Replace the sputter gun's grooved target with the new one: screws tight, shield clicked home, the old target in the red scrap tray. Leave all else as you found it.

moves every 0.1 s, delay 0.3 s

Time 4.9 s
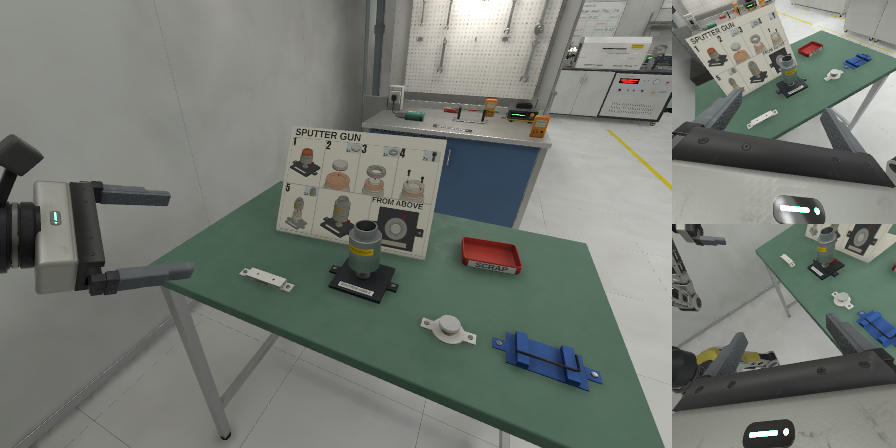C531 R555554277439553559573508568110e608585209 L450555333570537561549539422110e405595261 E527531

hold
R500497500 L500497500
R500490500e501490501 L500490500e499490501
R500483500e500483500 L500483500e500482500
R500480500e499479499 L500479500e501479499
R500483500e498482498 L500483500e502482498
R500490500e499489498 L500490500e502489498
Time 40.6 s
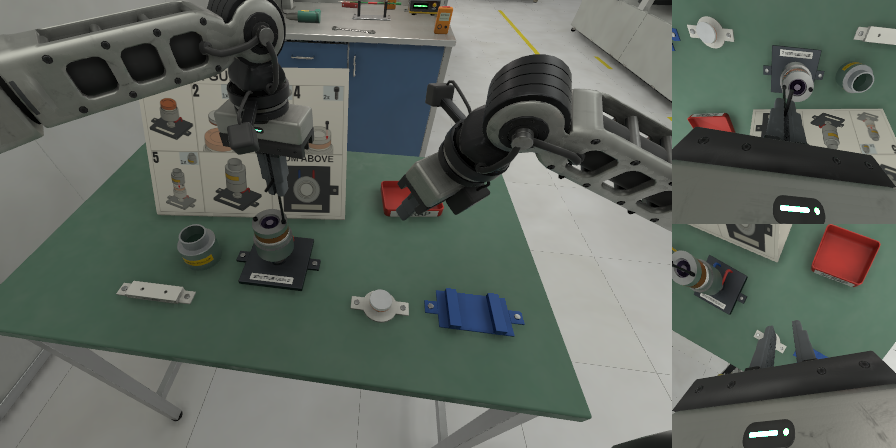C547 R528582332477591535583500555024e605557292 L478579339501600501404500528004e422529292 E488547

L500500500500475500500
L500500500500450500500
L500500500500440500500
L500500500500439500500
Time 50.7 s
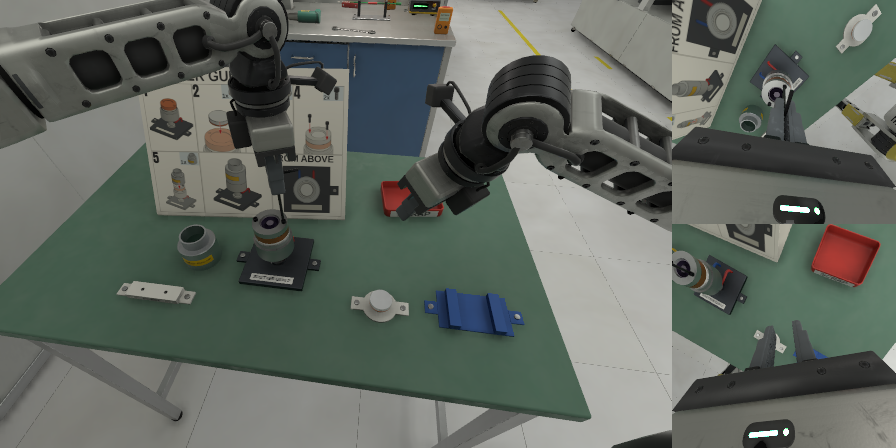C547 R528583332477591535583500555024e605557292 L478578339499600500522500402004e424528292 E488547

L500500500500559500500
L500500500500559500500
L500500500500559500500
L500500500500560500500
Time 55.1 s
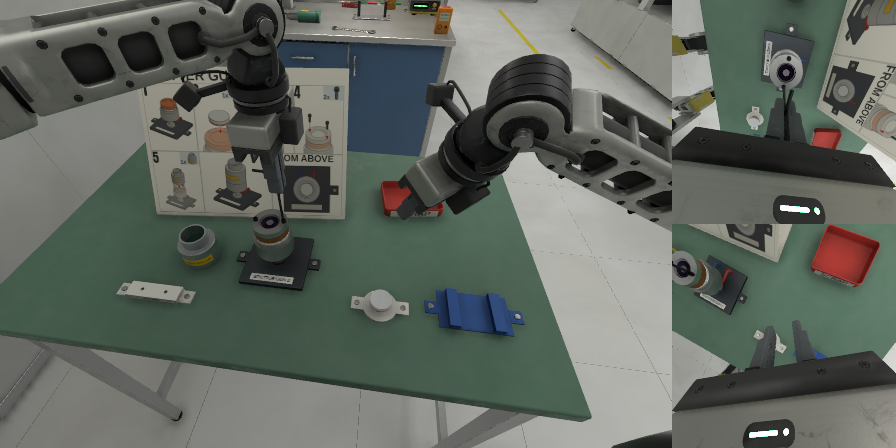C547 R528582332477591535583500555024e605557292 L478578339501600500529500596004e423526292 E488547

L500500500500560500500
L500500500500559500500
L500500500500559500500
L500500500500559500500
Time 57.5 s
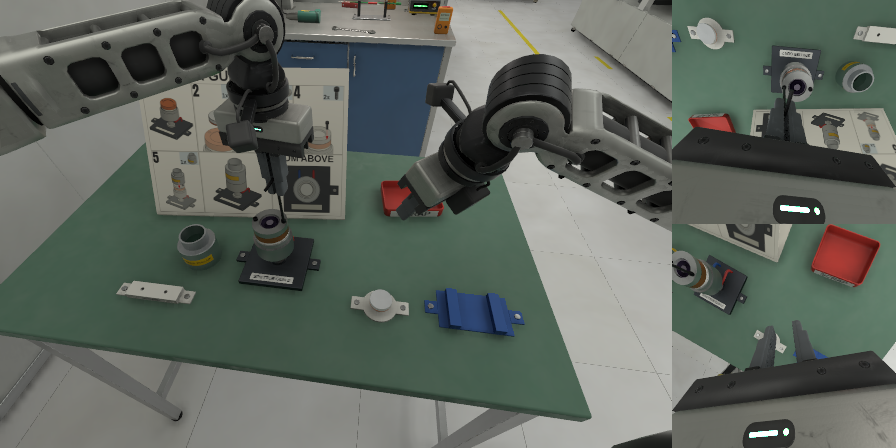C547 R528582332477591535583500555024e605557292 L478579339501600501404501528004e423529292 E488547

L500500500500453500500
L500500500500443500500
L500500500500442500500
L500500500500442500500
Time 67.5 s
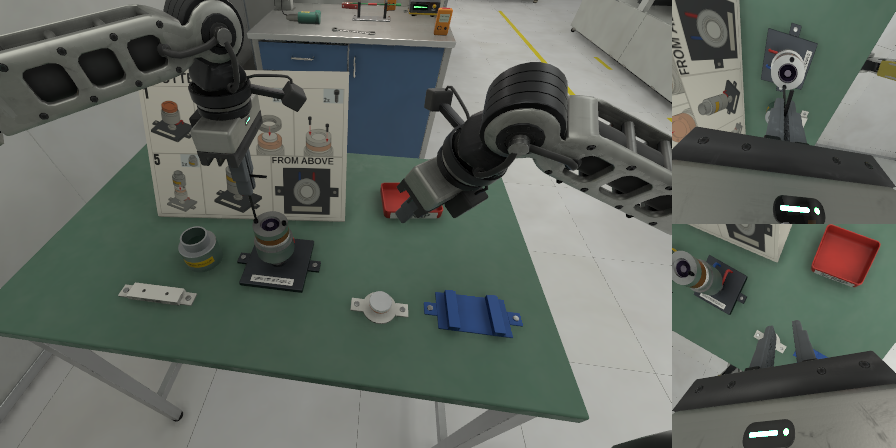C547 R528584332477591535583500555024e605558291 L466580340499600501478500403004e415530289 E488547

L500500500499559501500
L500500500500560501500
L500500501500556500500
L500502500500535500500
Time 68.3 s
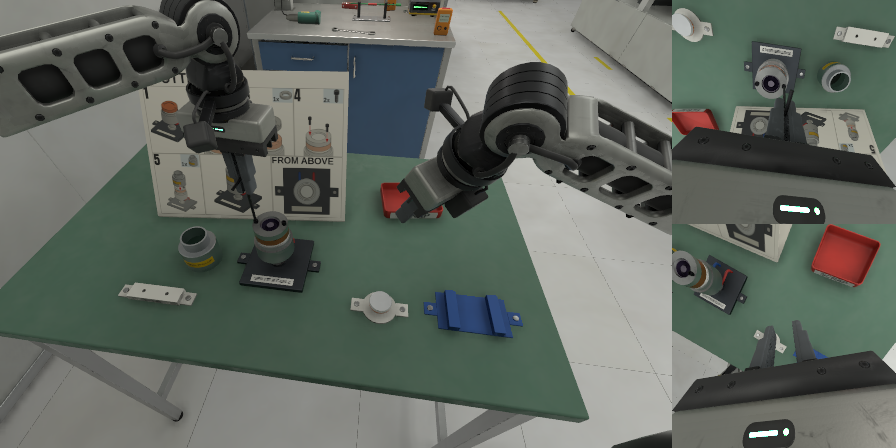C547 R528584332477591535583500555024e605558291 L466580341501600501404500526004e415530289 E488547

hold
L500500500500475500500
L500500500500450500500
L500500500500440500500
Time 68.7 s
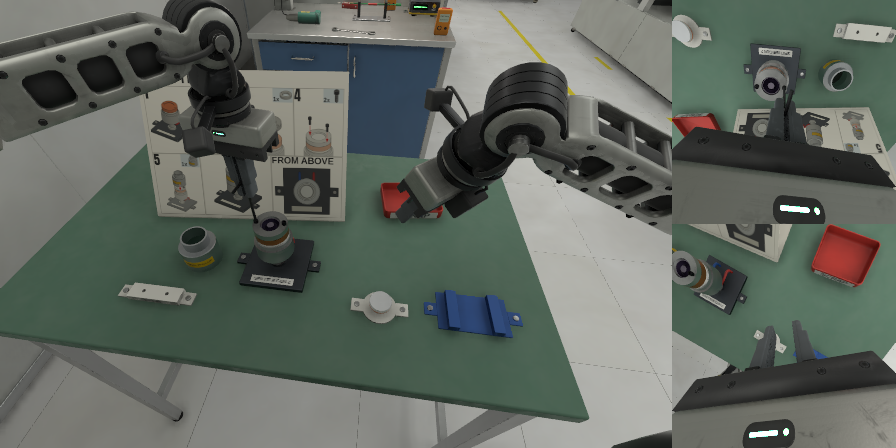C547 R528584332477591535583500555024e605558291 L466581340501600501404500528004e415531289 E488547

L500500500500440500500
L500500500500439500500
L500500500500439500500
L500500500500439500500
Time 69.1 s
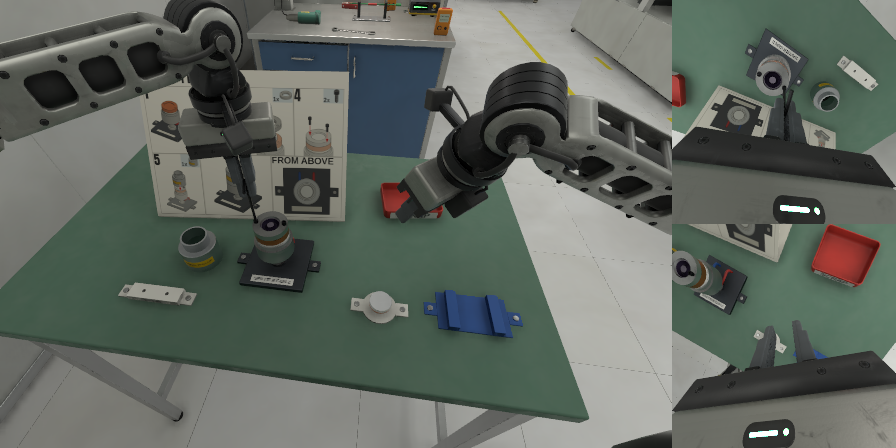C547 R528584332477591535583500555024e605558291 L466581340500600501404500471004e415531289 E488547

L500500500501440500500
L500500500501440500500
L500500500501439499500
L500500500500439499500
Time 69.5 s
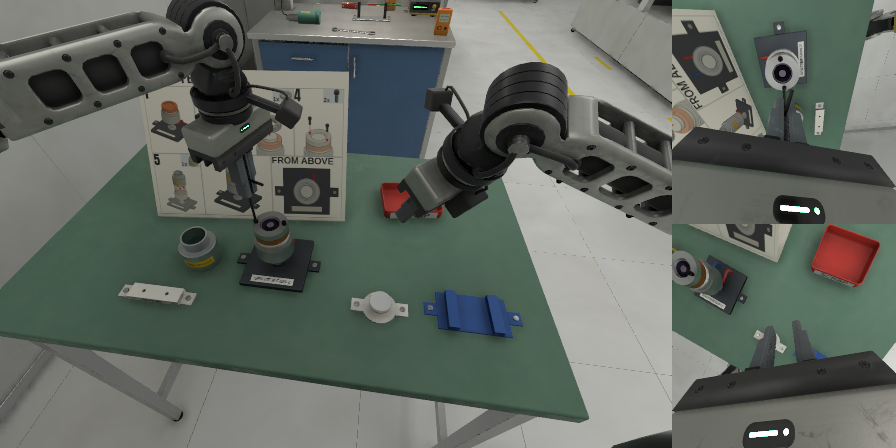C547 R528584332477591535583500555024e605558291 L466581340499600500464499407004e416531289 E488547

L501500500500439500500
L501500500500439500500
L501500500501440500500
L500500501501440500500
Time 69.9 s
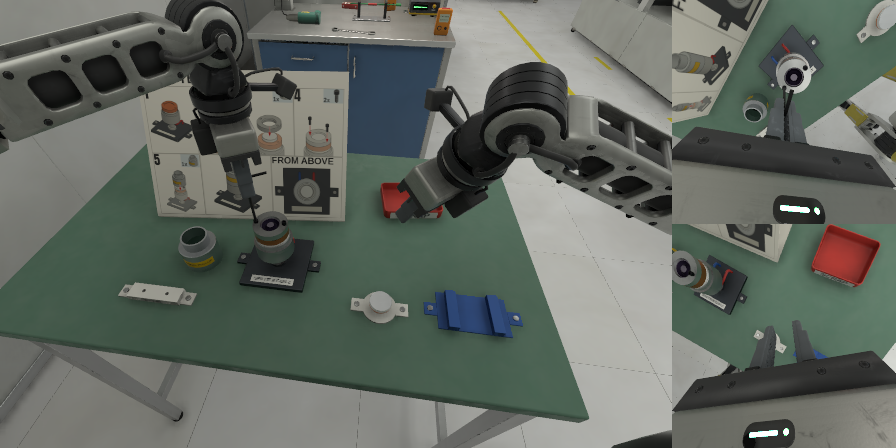C547 R528584332477591535583500555024e605558291 L466581340499600500540500408004e415531289 E488547

L500500501500439500500
L500500501500439500500
L500500501501439500500
L500500501501439500500
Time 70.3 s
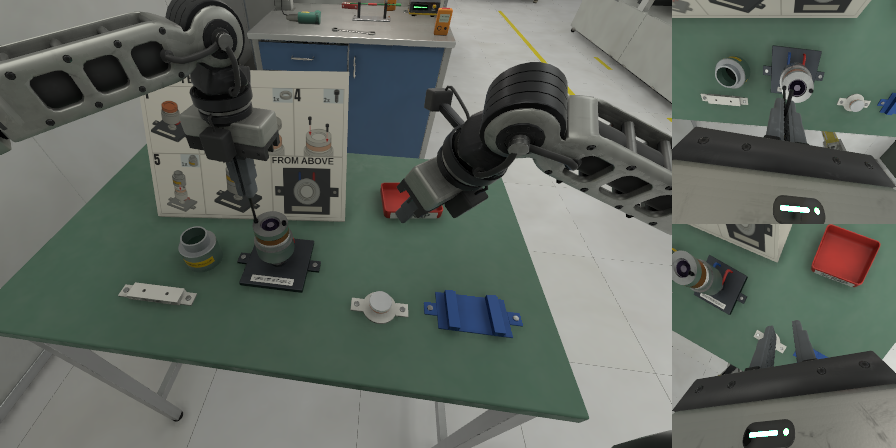C547 R528584332477591535583500555024e605558291 L466581340499600499599500485004e416532290 E488547

L500500501501439500500
L500500501501440500500
L500500501501440500500
L500500501500439500500
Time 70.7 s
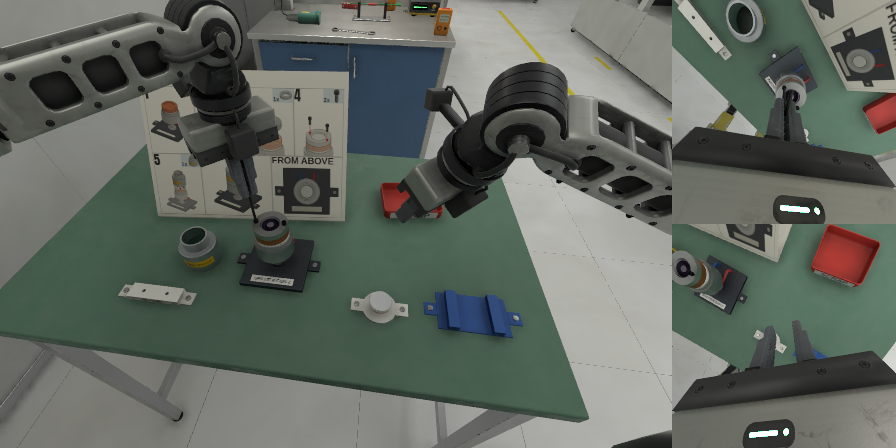C547 R528584332477591535583500555024e605558291 L466581340501600499580500560004e416532289 E488547

L500499501500444500500
L500497500500471500500
L500495500501503500500
L500494500501531500500
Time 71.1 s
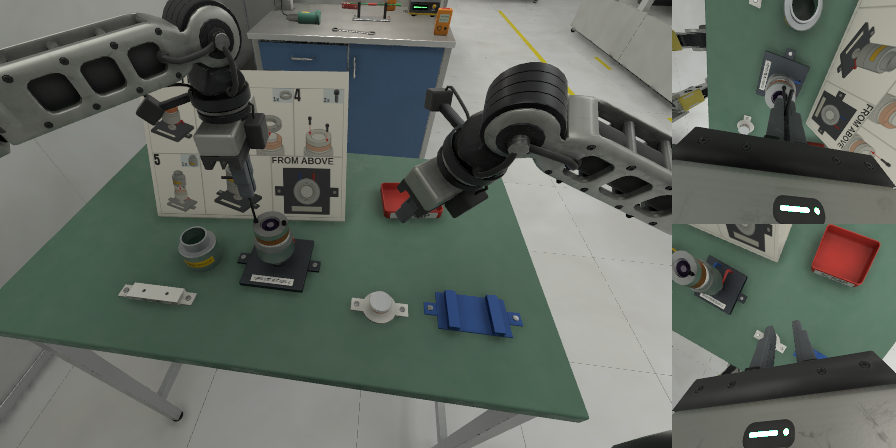C547 R528584332477591535583500555024e605558291 L466581340501600500492500600004e415533289 E488547

L500498500500550500500
L500500500499558500500
L500500500500559500500
L500500499500559500500
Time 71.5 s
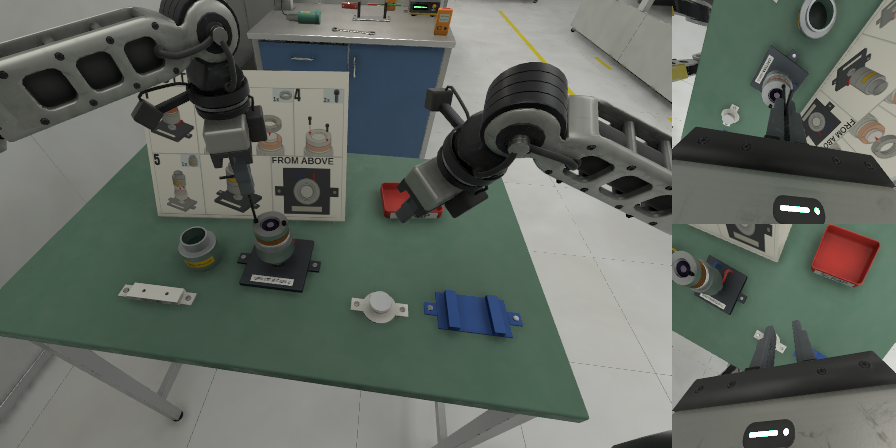C547 R528584332477591535583500555024e605558291 L466580341501600501487500599004e415532289 E488547

L500500499500559501500
L500500500500559500500
L500500501500559500500
L499500500500559500500
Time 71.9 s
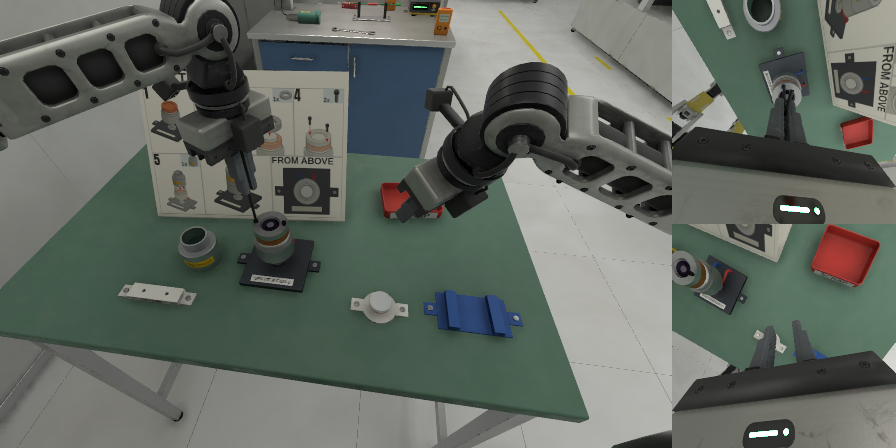C547 R528584332477591535583500555024e605558291 L466580340501600499567500574004e415532289 E488547

L500500500500560500500
L500500500500560500500
L500500500500559500500
L500500500500559500500
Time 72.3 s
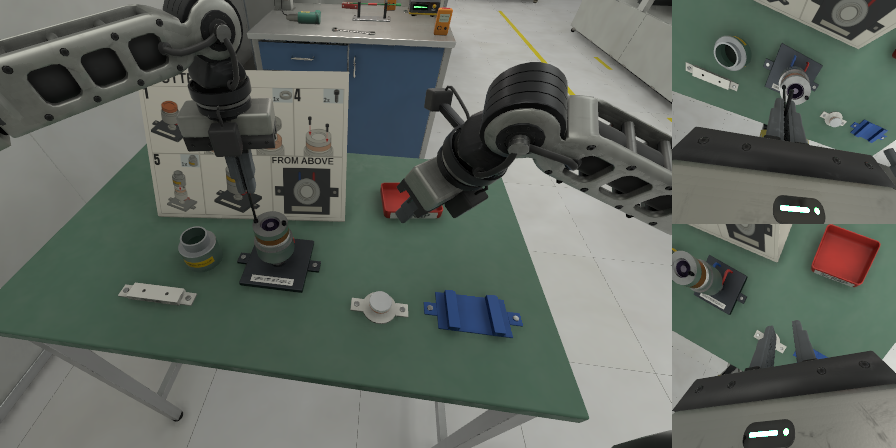C547 R528584332477591535583500555024e605558291 L466580340500600499600500497004e416531290 E488547

L500500500500559500500
L500500500500559500500
L500500500500559500500
L500500500500560500500
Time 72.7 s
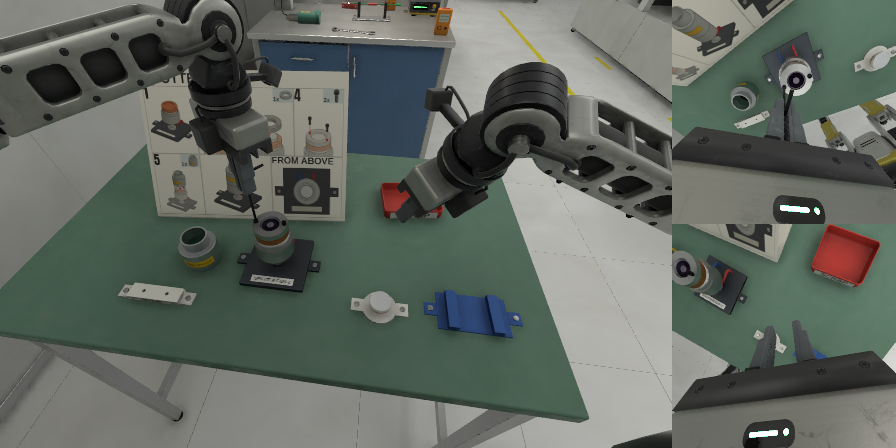C547 R528584332477591535583500555024e605558291 L466580340499600500561500421004e416531290 E488547

L500500500500560500500
L500500500499559500500
L500500500499559500500
L500500500500559500500
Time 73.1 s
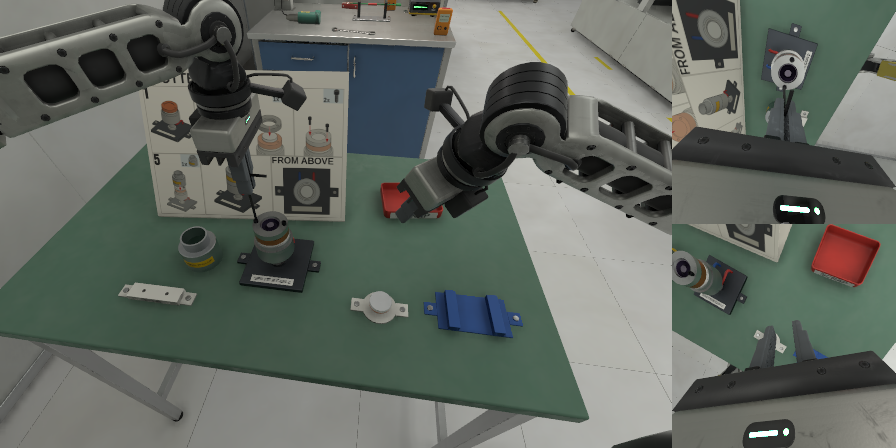C547 R528584332477591535583500555024e605558291 L466580340499600501478501403004e415531289 E488547

L500500500500559500500
L500500500500559500500
L500501501500555500500
L500503500500535500500
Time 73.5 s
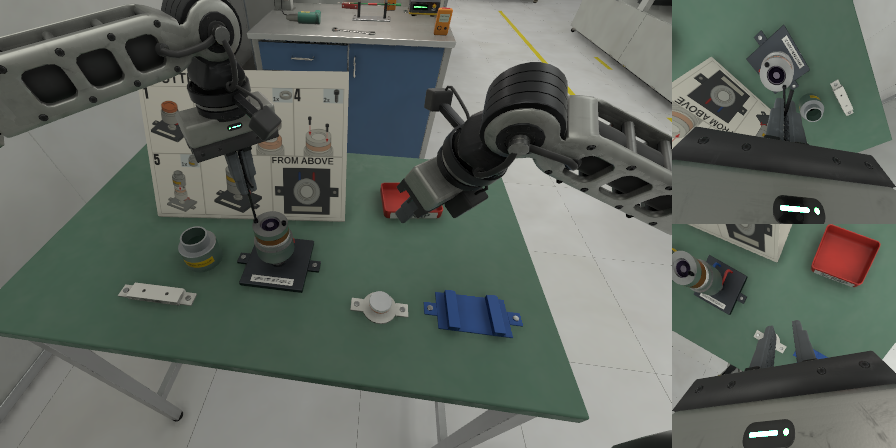C547 R528584332477591535583500555024e605558291 L466580340500600501411500455004e415531289 E488547

L500505500500513500500
L500504500
hold
hold
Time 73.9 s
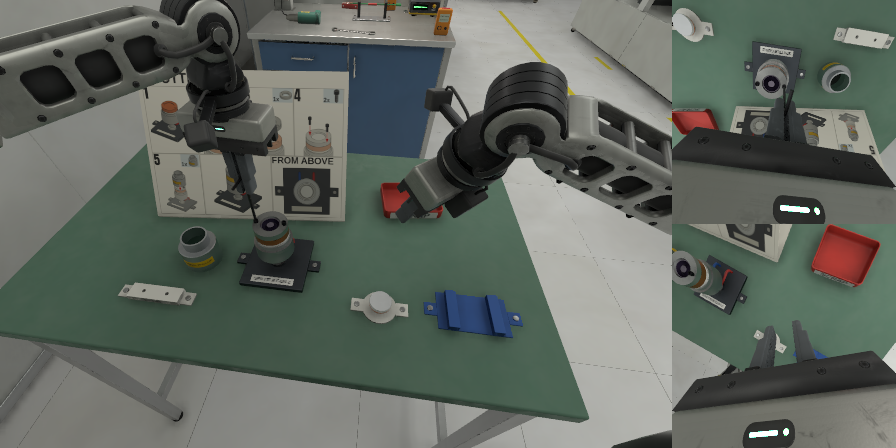C547 R528584332477591535583500555024e605558291 L466580341501600501403500526004e415531289 E488547

L500500500500475500500
L500500500500450500500
L500500500500441500500
L500500500500440500500
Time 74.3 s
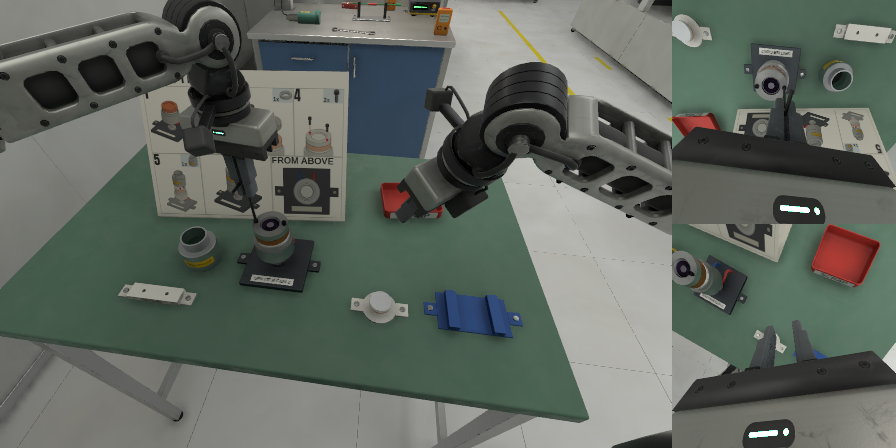C547 R528584332477591535583500555024e605558291 L466581341501600501404500528004e415532289 E488547

L500500500500439500500
L500500500500439500500
L500500500500440500500
L500500500501440500500
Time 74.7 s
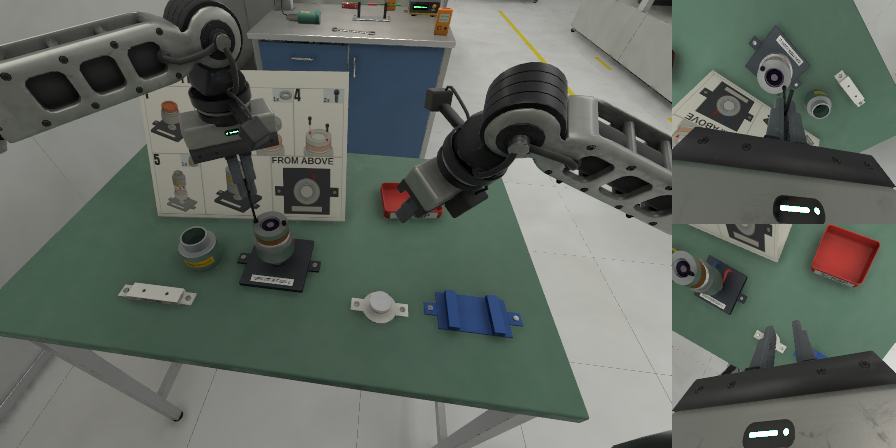C547 R528584332477591535583500555024e605558291 L466581341500600501413500450004e415532289 E488547

L500500500501439500500
L500500500500439500500
L500500500500439500500
L501500500501439500500
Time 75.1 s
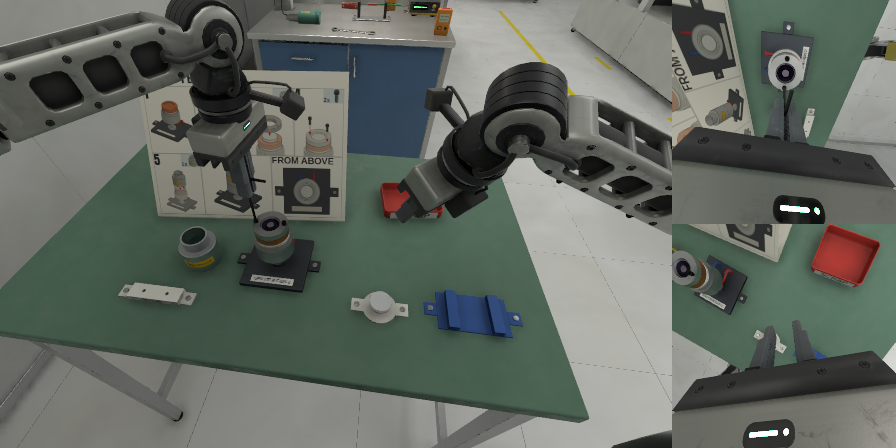C547 R528584332477591535583500555024e605558291 L466581340499600500474500404004e416532289 E488547

L501500500501439500500
L500500501500440500500
L500500501500440499500
L500500500501439500500
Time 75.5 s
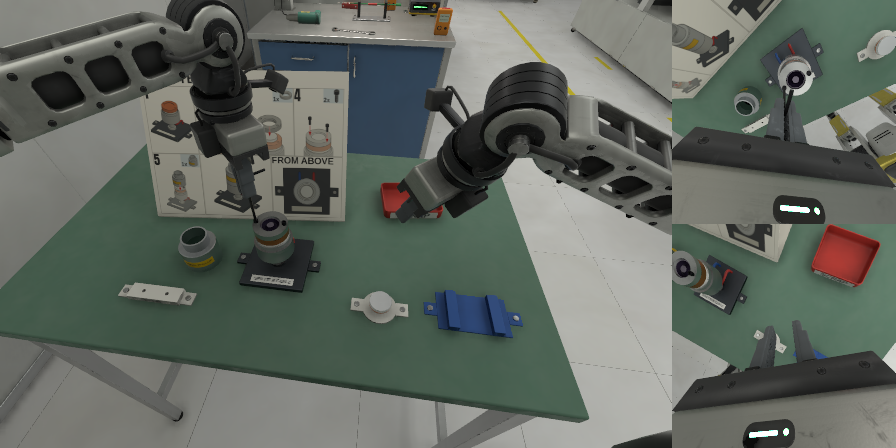C547 R528584332477591535583500555024e605558291 L466581340499600499568500427004e416532290 E488547

L501500500501439500500
L501500501501439500500
L500500501500439500500
L500500501500440500500e499496500
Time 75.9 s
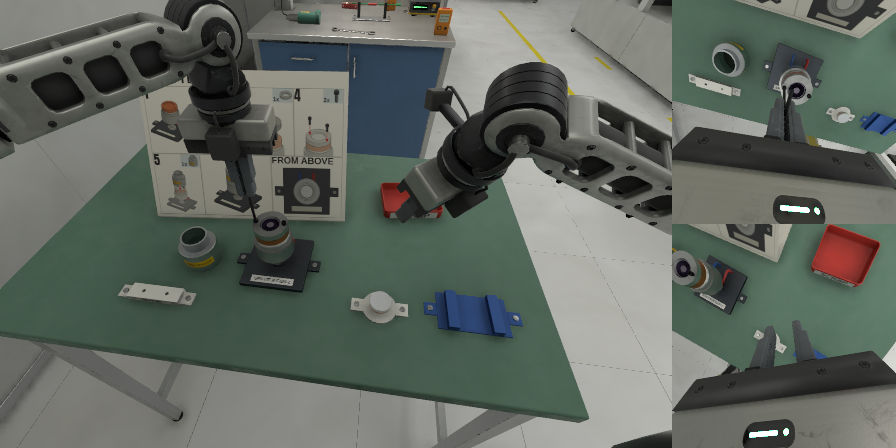C547 R528584332477591535583500555024e605558291 L466581340500600499600500508004e416533289 E488547

L500500501501440500500
L500500501501439500500
L500500501500439500500
L500499501500444500500
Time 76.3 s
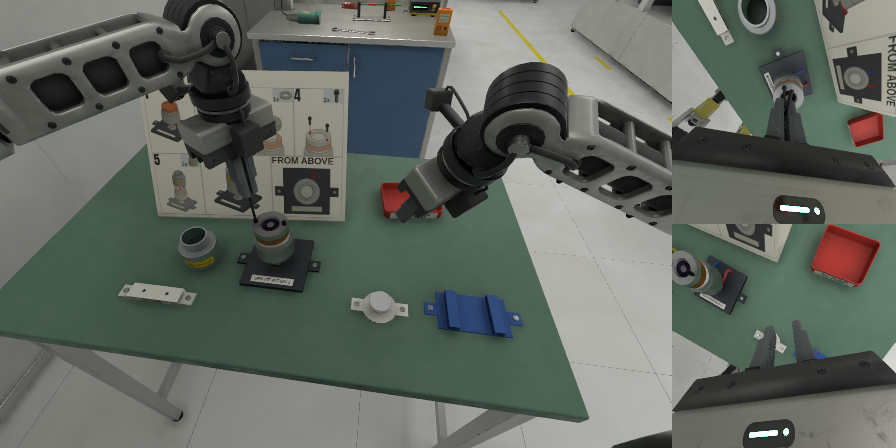C547 R528584332477591535583500555024e605558291 L466581340501600499556501583004e415533289 E488547

L500497500500471500500
L500494500501503500500
L500494500501531500500
L500498500500550500500
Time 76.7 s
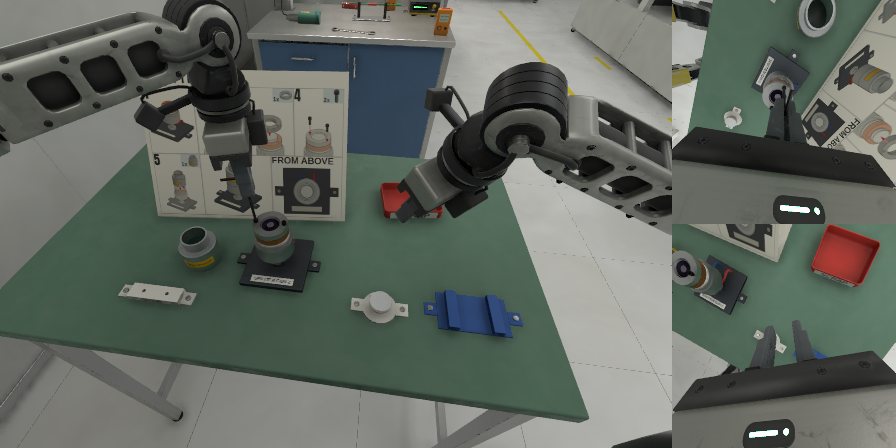C547 R528584332477591535583500555024e605558291 L466581340501600500473501596004e415532289 E488547

L500501500499558500500
L500500500500559500500
L500500499500559500500
L499500499500559500500
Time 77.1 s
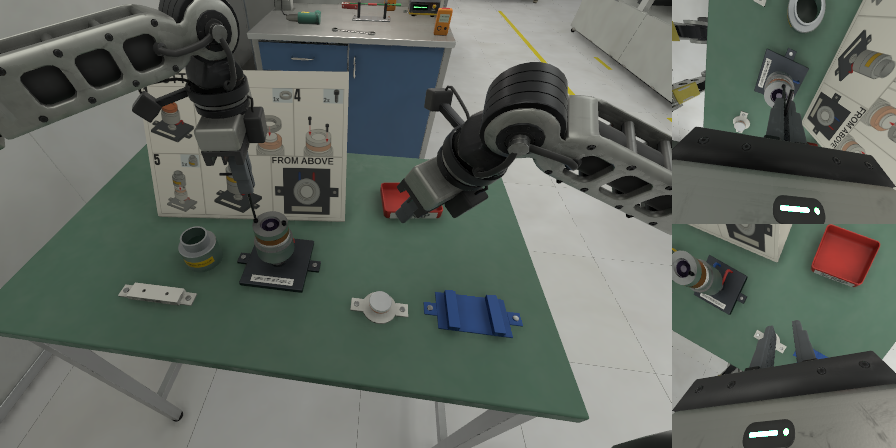C547 R528584332477591535583500555024e605558291 L466579341501600500507500600004e415531289 E488547

L500500500500559500500
L500500501501559500500
L500500500501560500500
L499500500500560500500
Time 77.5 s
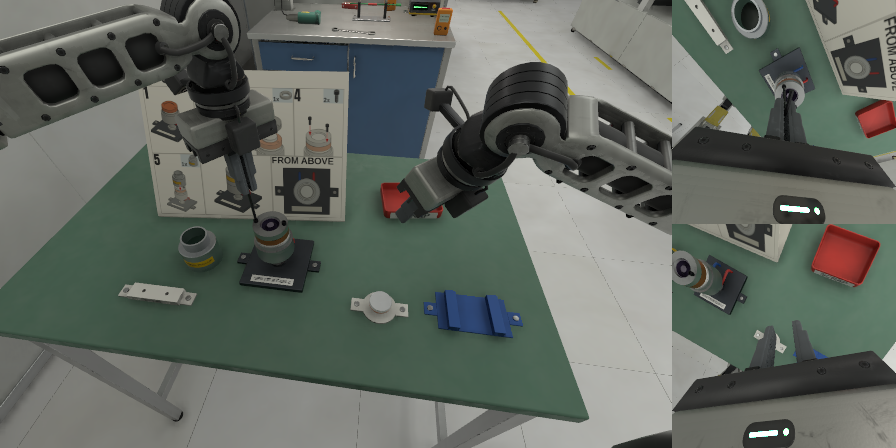C547 R528584332477591535583500555024e605558291 L466580340501600499581500558004e415531289 E488547

L499500500500559501500
L500500500500559500500
L501500500500559500500
L500500500500559500500
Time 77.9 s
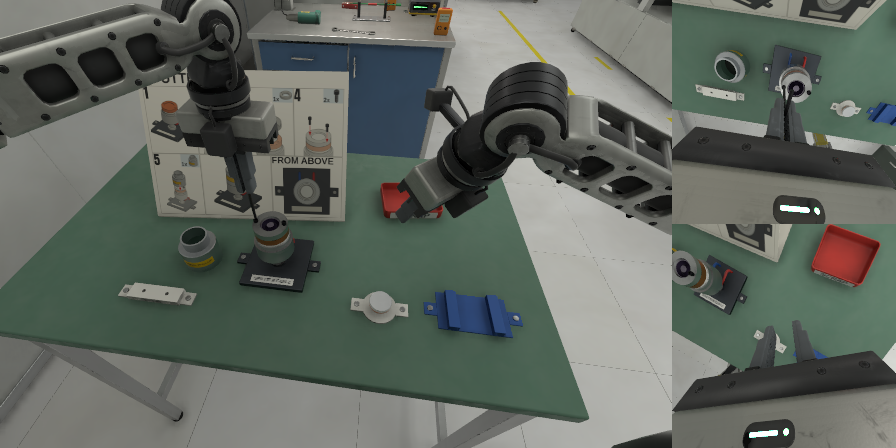C547 R528584332477591535583500555024e605558291 L466579340500600499597500474004e416531289 E488547

L500500500500559500500
L500500500500559500500
L500500500500560500500
L500500500500560500500
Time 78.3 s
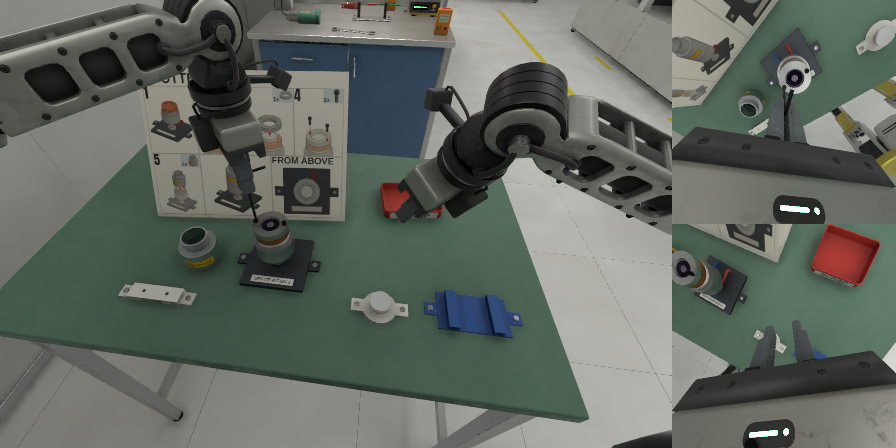C547 R528584332477591535583500555024e605558291 L466580340499600500542500409004e416531289 E488547

L500500500500559500500
L500500500500559501500
L500500500500559501500
L500500500500559500500
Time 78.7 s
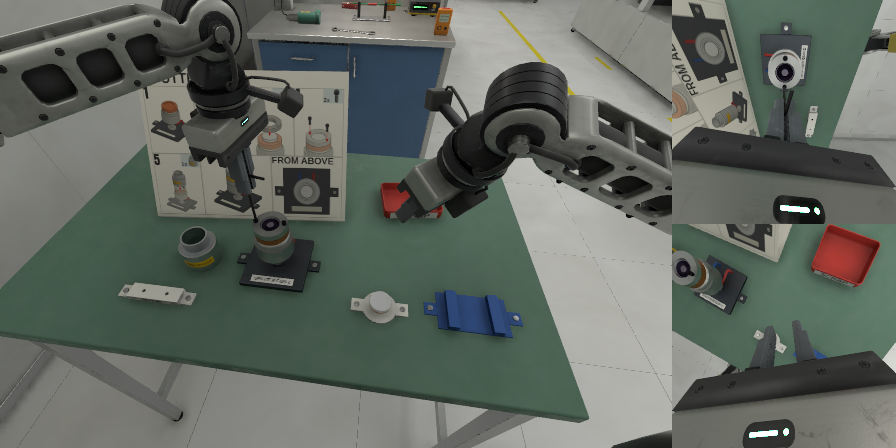C547 R528584332477591535583500555024e605558291 L466580340500600501457500410004e415531289 E488547

L500500501500559500500
L500500500500555500500
L501503500500535500500
L500505500500513500500
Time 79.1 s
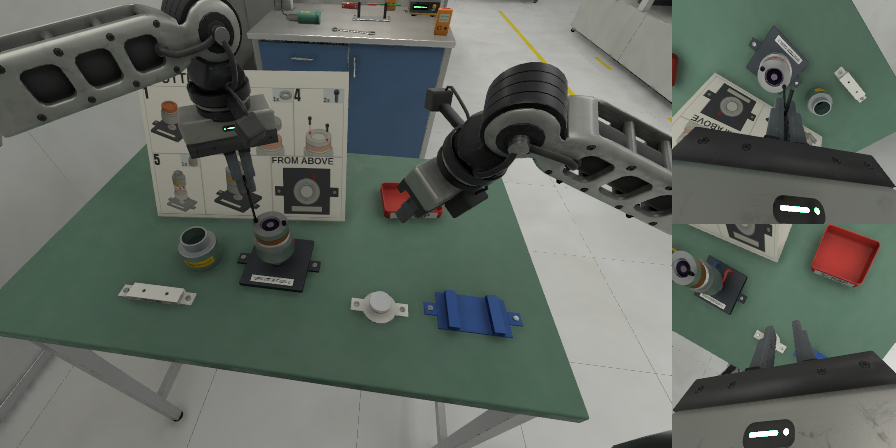C547 R528584332477591535583500555024e605558291 L466580340500600501403500475004e415531289 E488547

L500504500
L500502500
hold
hold
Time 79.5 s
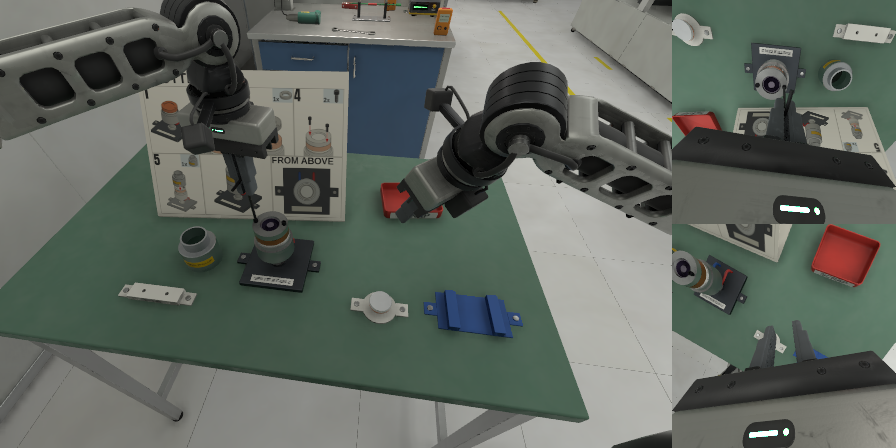C547 R528584332477591535583500555024e605558291 L466580341501600501404500528004e415531289 E488547

L500500500500475500500
L500500500500450500500
L500500500500441500500
L500500500500440500500
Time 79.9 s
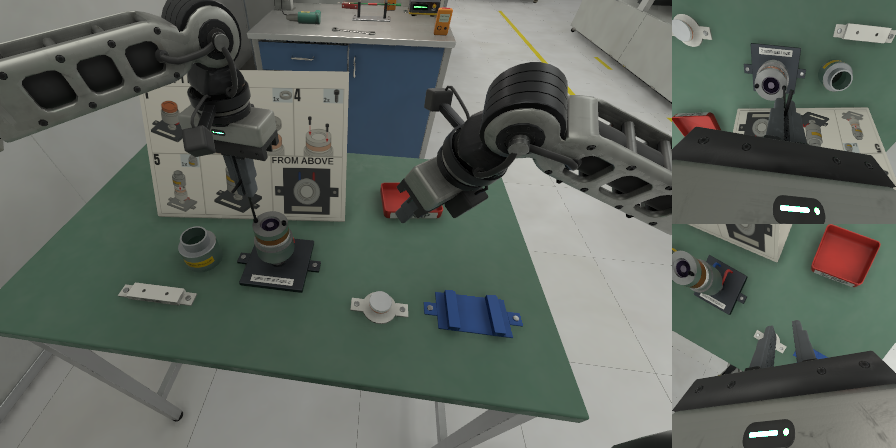C547 R528584332477591535583500555024e605558291 L466581340501600501404500528004e415531289 E488547

L500500500500439500500
L500500500500439499500
L500500500500440499500
L500500500500440500500
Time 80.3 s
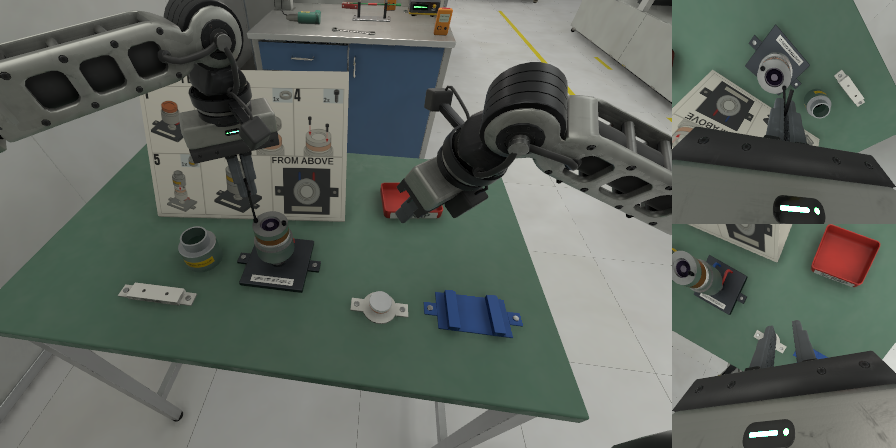C547 R528584332477591535583500555024e605558291 L466581340499600501413500450004e415531289 E488547

L500500500500439500500
L500500500501439500500
L500500500501439500500
L501500500500439500500
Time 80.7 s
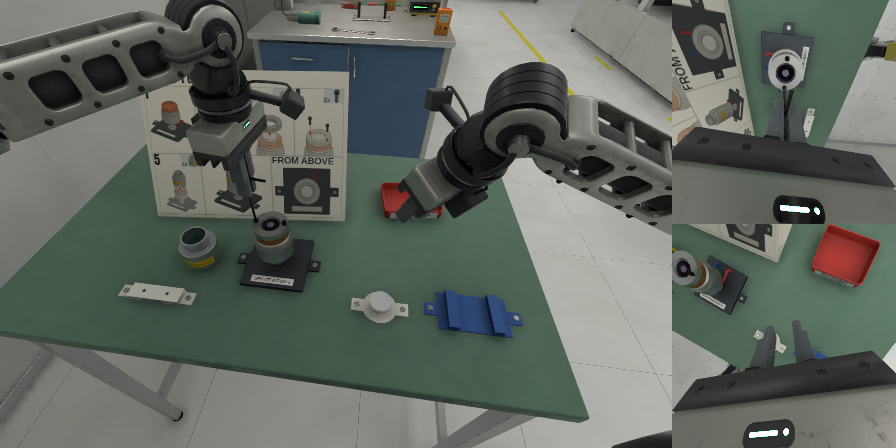C547 R528584332477591535583500555024e605558291 L466581340499600500485500401004e416532289 E488547

L501500500500439500500
L501500500501440500500
L501500500501440500500
L500500501501439499500
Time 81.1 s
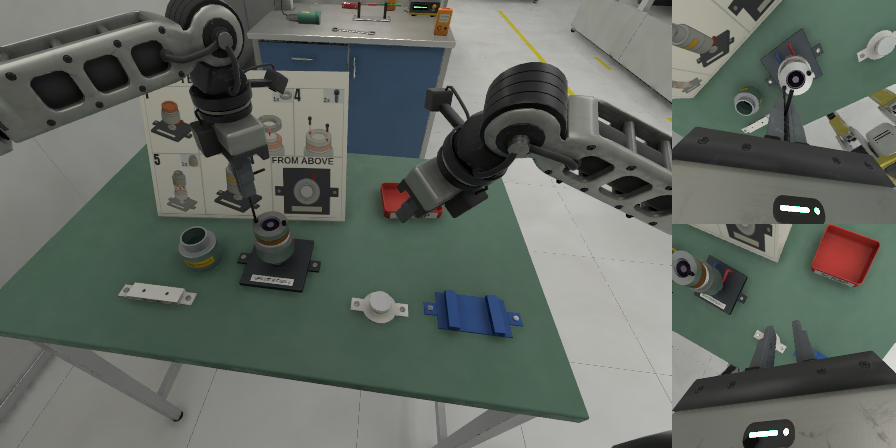C547 R528584332477591535583500555024e605558291 L466581340499600499560500420004e416532290 E488547

L500500501500439499500
L500500501500439500500
L500500501500439500500
L500500501501440500500
